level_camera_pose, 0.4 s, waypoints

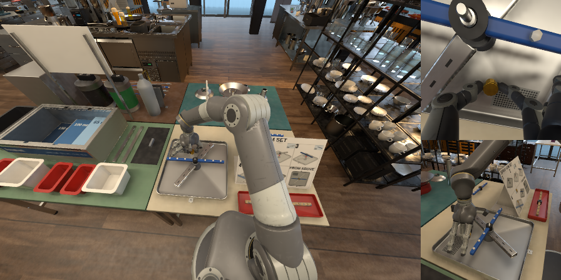R -123 764 528, 0 100 0, -99 0 -10, 29, tips 0 -28 176, 30 124 158, 0 25 178, -30 123 158. Base. Camera 789, 0 78 63, 100 0 0
R469691382500600500401500490029t500500500i500500500m500500500r500500500 B500500500

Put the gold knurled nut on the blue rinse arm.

R469690382499600500400499491011t500515496i500491507m500479493r500491506 B501500500
